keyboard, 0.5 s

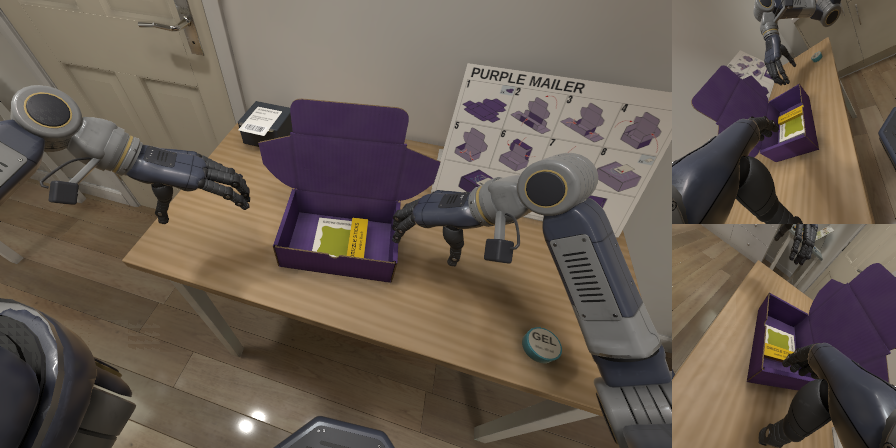R 158 485 326, 0 100 1, -86 -1 52, 87, tips 15 -4 124, 21 98 126, 4 98 126, -12 99 121, -27 97 106. L -227 438 367, 13 99 2, -98 14 -14, 96, tips 16 25 115, 21 -118 116, 4 -120 117, -12 -120 113, -28 -115 95. Base. Head 12 52. Camera 1386, 0 79 62, 100 0 0

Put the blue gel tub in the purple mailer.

R> d95 r5 s66 e18 x1 little 0 1 0
